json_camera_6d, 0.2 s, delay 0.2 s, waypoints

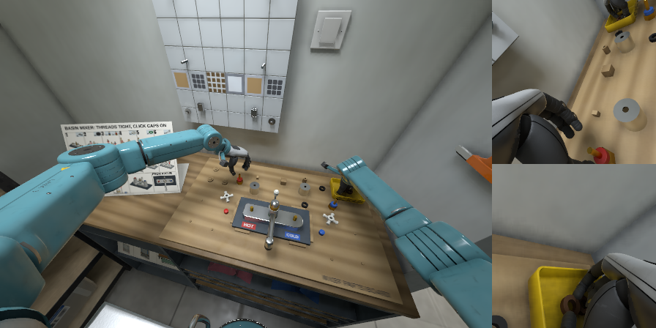R 418 115 703, -1 74 67, 86 -34 38, 10, tips 17 29 107, 18 63 108, 6 44 66. L -28 24 693, 0 74 67, -78 42 -46, 42, tips 15 -18 124, 24 -75 125, 6 -75 125. Base. Camera 578, 0 -74 -67
{"right": {"position": [0.418, 0.115, 0.703], "rotation": [-0.513, -0.580, 0.633, 0.858, -0.342, 0.382], "gripper": 0.010, "thumb": [0.017, 0.029, 0.107], "index": [0.018, 0.063, 0.108], "middle": [0.006, 0.044, 0.066]}, "left": {"position": [-0.028, 0.024, 0.693], "rotation": [0.620, 0.529, -0.579, -0.785, 0.417, -0.458], "gripper": 0.042, "thumb": [0.015, -0.018, 0.124], "index": [0.024, -0.075, 0.125], "middle": [0.006, -0.075, 0.125]}, "base": [0.000, 0.000, 0.000]}

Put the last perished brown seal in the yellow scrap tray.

{"right": {"position": [0.418, 0.118, 0.706], "rotation": [-0.521, -0.577, 0.629, 0.854, -0.349, 0.387], "gripper": 0.013, "thumb": [0.017, 0.026, 0.107], "index": [0.018, 0.065, 0.108], "middle": [0.006, 0.044, 0.065]}, "left": {"position": [-0.027, 0.025, 0.694], "rotation": [0.620, 0.529, -0.580, -0.785, 0.417, -0.458], "gripper": 0.042, "thumb": [0.015, -0.018, 0.124], "index": [0.024, -0.075, 0.125], "middle": [0.006, -0.075, 0.125]}, "base": [-0.001, 0.000, 0.000]}
